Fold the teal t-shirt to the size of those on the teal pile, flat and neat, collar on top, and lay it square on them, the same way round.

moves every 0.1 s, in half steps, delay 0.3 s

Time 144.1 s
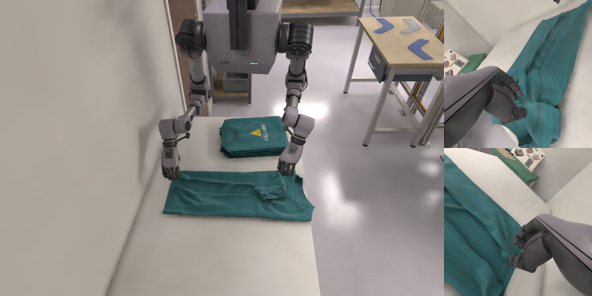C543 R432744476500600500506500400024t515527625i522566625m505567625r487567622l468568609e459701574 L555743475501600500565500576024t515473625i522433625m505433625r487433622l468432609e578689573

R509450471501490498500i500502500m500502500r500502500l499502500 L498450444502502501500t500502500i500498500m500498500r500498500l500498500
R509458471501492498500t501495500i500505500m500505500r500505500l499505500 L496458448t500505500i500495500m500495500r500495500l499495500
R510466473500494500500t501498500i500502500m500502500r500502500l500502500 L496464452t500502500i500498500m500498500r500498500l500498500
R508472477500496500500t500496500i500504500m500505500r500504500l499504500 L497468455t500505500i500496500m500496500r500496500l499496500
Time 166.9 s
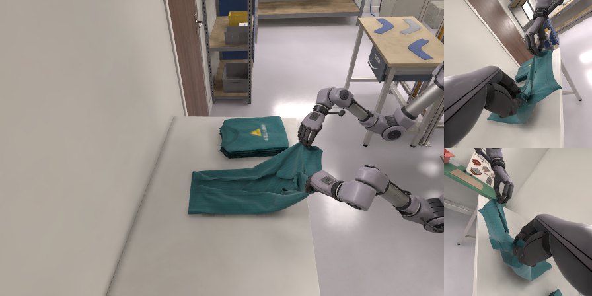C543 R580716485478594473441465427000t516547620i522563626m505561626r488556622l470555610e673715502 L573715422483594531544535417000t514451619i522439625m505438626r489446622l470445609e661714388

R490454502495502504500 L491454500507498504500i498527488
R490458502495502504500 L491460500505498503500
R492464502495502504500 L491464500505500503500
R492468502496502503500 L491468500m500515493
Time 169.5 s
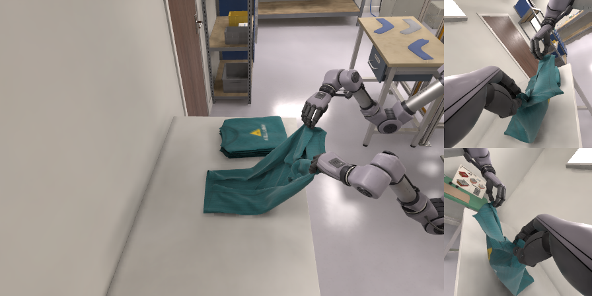C543 R583692485470589465441454433000t516547620i522563626m505562626r488556622l470555610e670709507 L575691422479589541542546422000t514451619i522439626m505439626r489446622l470445609e656708382

B451501500
B462500500
B477500500
hold
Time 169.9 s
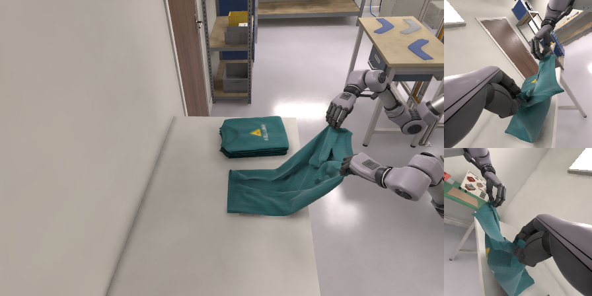C543 R607692482470589465441454433000t516547620i522563626m505562626r488556622l470555610e694709504 L600691419479589541542546422000t514451619i522440626m505439626r489446622l470445609e680708380

Rr500497500
hold
hold
hold
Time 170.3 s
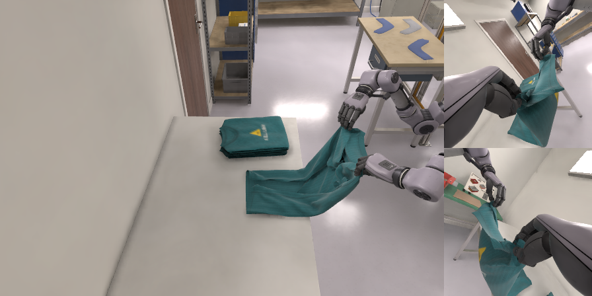C543 R616692481470589465441454433000t516547620i522563626m505562626r488556622l470555610e705709503 L608691418478589541542546422000t514451619i522439626m505439626r489447622l470445609e691708379

hold
hold
hold
hold
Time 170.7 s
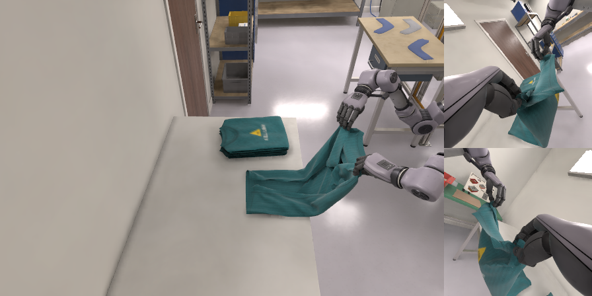C543 R615692481470589465441454433000t516547620i522563626m505562626r489555623l470555610e704709503 L608691418479589541542546422000t514451619i522439626m505439626r489447622l470445609e690708379

hold
hold
hold
hold
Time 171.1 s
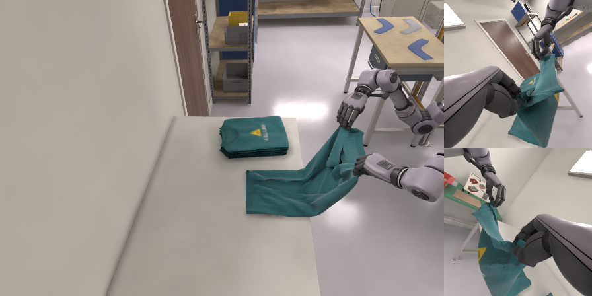C543 R615692481470589465441454433000t516547620i522563626m505562626r489555623l470555610e704709503 L608691418478589541542546422000t514451619i522439626m505439626r489447622l470445609e690708379

hold
hold
hold
hold
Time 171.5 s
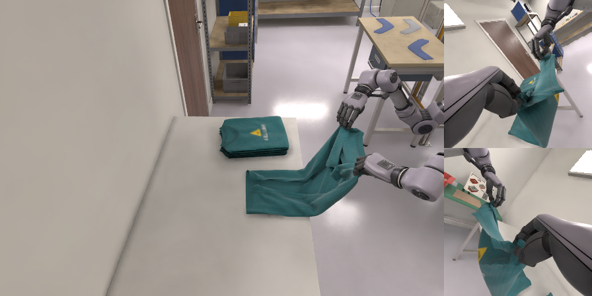C543 R615692481470589465441454433000t516547620i522563626m505562626r489555623l470555610e704709503 L608691418478589541542546422000t514451619i522439626m505439626r489447622l470445609e690708379

R490500502 L490500502
R482500504 L480500503
R474498507 L475498505
R471498507 L472498506
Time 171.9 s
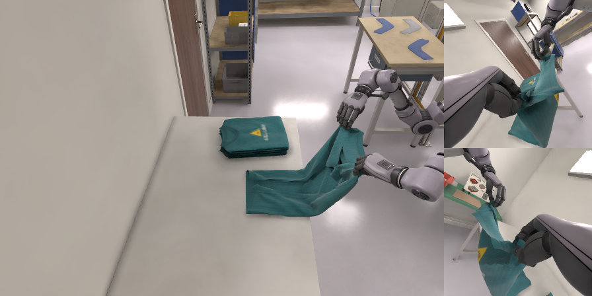C543 R615692481470589465441454433000t516547620i522563626m505562626r489555623l470555610e704709503 L608691418479589541542546422000t514451619i522439626m505439626r489447622l470445609e690708379

R468500508499502502500 L469500506500498500500
R464502508 L463500505
R460500508 L459502505501498503500
R455500508 L453502507501498503500
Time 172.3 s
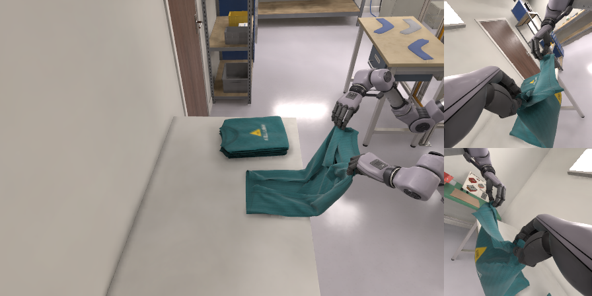C543 R609692483470589465441454434000t516547620i522563626m505562626r489555623l470555610e701707504 L602691419479589541542546422000t514451619i522439626m505439626r489447622l470445609e687706380

R453500511 L452502509
R451502512499502502500 L452504509499498502500
R451506511 L452508509499496502500
R454512510502504501500 L452512509
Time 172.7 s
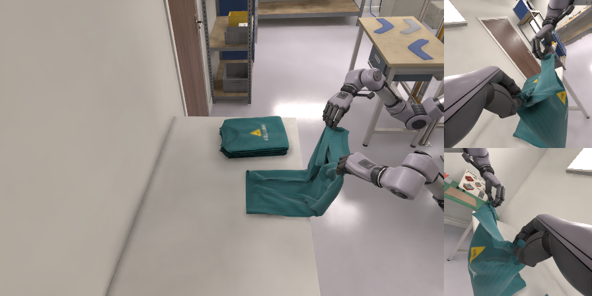C543 R600692484469588465441453434000t516547620i522563626m505562626r489555623l470555610e696703504 L593692421478588541543547423000t514451619i522440626m505439626r489447622l470445609e682702382

R454518510 L453520507500498500500
R456526511 L458526507500498500500
R461534509500502500500 L462534507500496500500
R466536509500504500500 L465536506
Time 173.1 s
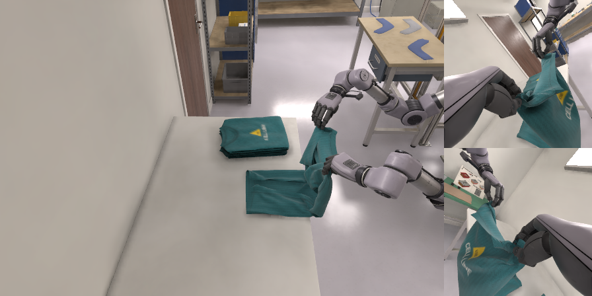C543 R590694487468588466440453435000t516547620i522563626m505562626r489555623l470555610e689697505 L582694423477588541544547423000t514451619i522440626m505439626r489447622l470445609e676696384

R469536506 L470536505
R474534507 L473532504499498502500
R479530505 L478530504
R482528504500502500500 L482528504
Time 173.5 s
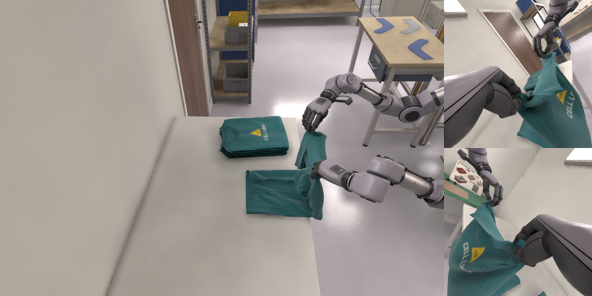C543 R581701489468588466439453436000t515547620i522563626m505562626r489555623l470555610e685692505 L574702424477588540545547424000t514451619i522440626m505439626r489447622l470445609e672691386

R485524503 L485524503502498501500
R487520502502502501500 L487522502
R494512503m500485493
hold
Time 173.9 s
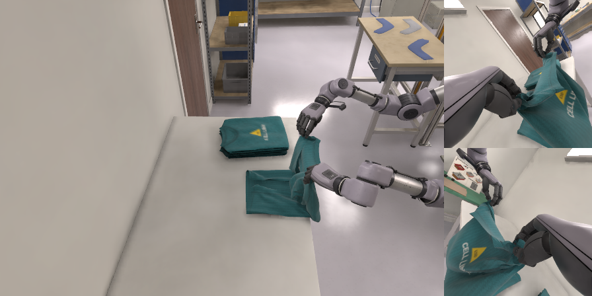C543 R577708489468588466439453436000t515547620i522563626m505562626r489555623l470555610e683689505 L570708425476588540546547424000t514451619i522440626m505439626r489447622l470445609e670687386

L500500500
hold
R500500500
hold
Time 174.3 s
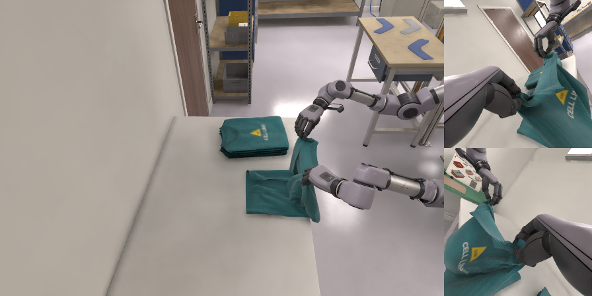C543 R576710490467588467438453436000t515547620i522563626m505562626r489555623l470555610e682688504 L568710425476588541546547425000t514451619i522440626m505439626r489447622l470445609e669686386

hold
hold
hold
hold
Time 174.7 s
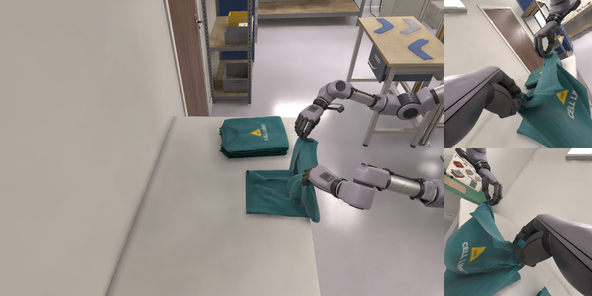C543 R576710490467589467438453436000t515547620i522563626m505562626r489555623l470555610e682688504 L568710425475588540546547425000t514451619i522440626m505439626r489447622l470445609e669686386

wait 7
R503500499 L503500499 B501500500
R504500500 L505500498 B503500500
R505500498 L505500498 B504500500
R505498498 L505498498 B504500500
R510498498 L510500498 B505500500
R514502499498500499500 L514502499 B506500500
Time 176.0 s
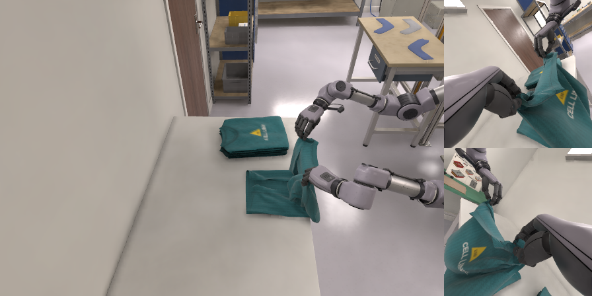C543 R576710490467589467438454436000t515547620i522563626m505562626r489555623l470555610e682689504 L568710425476588540546547425000t514451619i522440626m505439626r489447622l470445609e669687386

R514500499 L514500499 B507499500
R513498498 L514498499 B507499499
R516500499 L517500498 B508500499
R520502497 L518500496 B509500500
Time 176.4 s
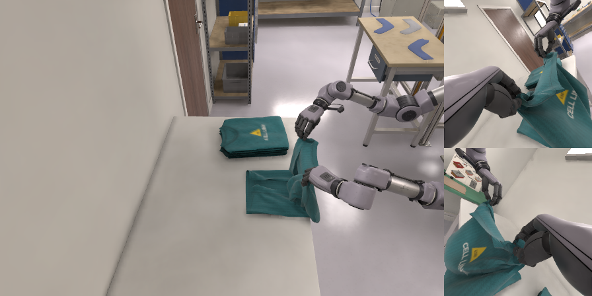C543 R576710490468588466438453437000t515547620i522563626m505562626r489555623l470555610e682691505 L568710425475588540546547425000t514451619i522440626m505439626r489447622l470445609e669690386

R521500495 L521502495 B511500500
R521500495 L522500496 B511499500
R522498498 L522500498 B512499500
R524500497 L524500497 B512499500
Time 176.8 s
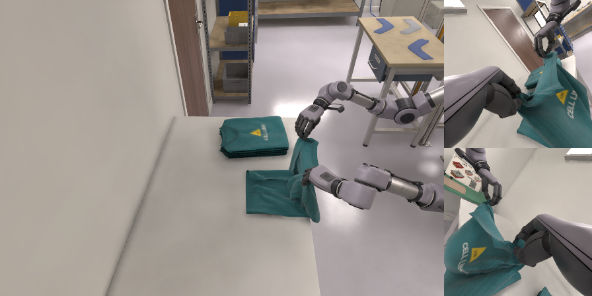C543 R576710490467588466438453437000t515547620i522563626m505562626r489555623l470555610e681695505 L569710425475588540546547425000t514451619i522440626m505439626r489447622l470445609e668693387

R525500495 L525500495 B513500499
R528500494 L528500494 B514500499
R528500494 L528500494 B515500499
R527500496 L528500494 B515499500
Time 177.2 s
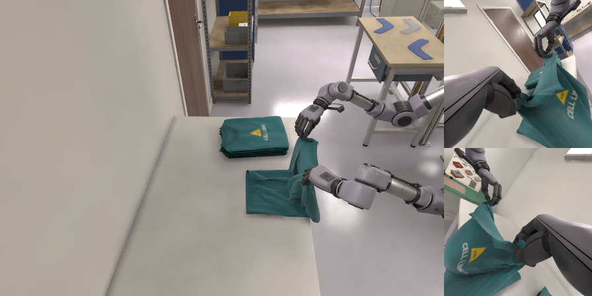C543 R576710490467588466438453437000t515547620i522563626m505562626r489555623l470555610e680699506 L569710425475588541546547425000t514451619i522440626m505439626r489447622l470445609e667698387

R530502495 L530500495 B515499500
R531500496 L532502494 B515499500
R532500494 L532500494 B516500499
R532500494 L532498494 B517500499
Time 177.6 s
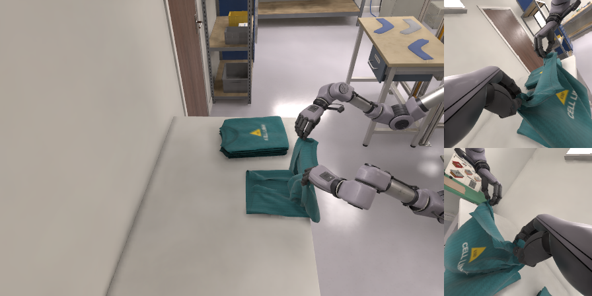C543 R576710490467588467438453437000t515547620i522563626m505562626r489555623l470555610e679703506 L568710425475588540546547425000t514451619i522440626m505439626r489447622l470445609e666703387

R531498494 L532500494 B517499500
R532500494 L535500494 B517499500
R534502495500498500500 L534500495500498500500 B517499499
R535500494 L535500494 B517499499
